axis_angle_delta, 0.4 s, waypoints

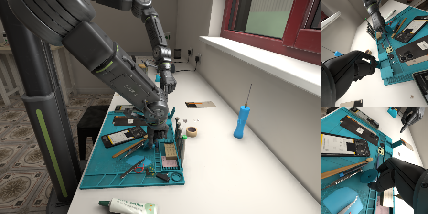R 303 -372 777, -16 -12 -98, 49 85 -19, 6, tips 13 26 104, 13 54 106, 5 37 56, -8 35 50, -18 34 45. L 421 -119 842, -6 0 -100, -13 99 1, 0, tips 28 -65 79, 24 -89 104, 5 -33 54, -8 -32 49, -18 -31 46. Base. Camera 189 -866 1180, 25 86 -45, 96 -26 2

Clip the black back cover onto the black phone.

right position: -0.3 -0.3 0.2; rotation: 0.84 -0.54 0.07 10.4; gripper: 0.0; thumb: 0.0 0.6 -0.1; index: 0.1 -0.6 -0.1; middle: 0.0 0.0 0.0; ring: 0.0 0.0 0.0; little: 0.0 0.0 0.0
left position: 0.0 0.0 0.0; rotation: -0.99 0.12 0.05 0.1; thumb: 0.0 0.0 0.0; index: 0.0 -0.3 -0.2; middle: 0.0 0.0 0.0; ring: 0.0 0.0 0.0; little: 0.0 0.0 0.0
base: 0.0 0.0 0.0
